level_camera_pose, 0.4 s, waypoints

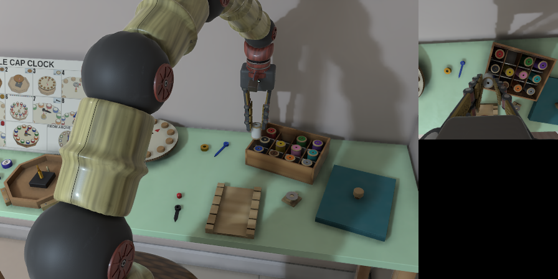R 100 715 1010, -1 100 -1, 98 1 -21, 28. Base. Camera 843, -3 61 79, 100 5 0
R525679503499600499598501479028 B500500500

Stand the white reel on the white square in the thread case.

R549680511499600499591500460000
